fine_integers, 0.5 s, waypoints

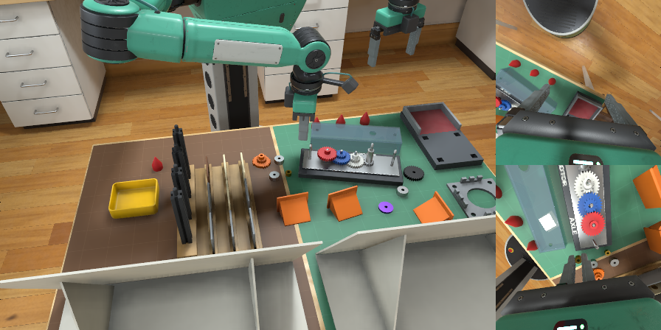R 524 -80 71, 0 0 -100, 82 -58 0, 13. L 451 217 153, 0 0 -100, 0 100 0, 110. Camera 1158 -494 673, -67 29 -68, 43 90 -5
52435,-7978,7090,27885,14431,-49,1268,45066,21742,15331,14,-31389,0,11000

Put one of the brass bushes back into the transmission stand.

60280,-3121,8134,27893,14425,-28,0,45115,21800,15292,13,-31395,1,11000
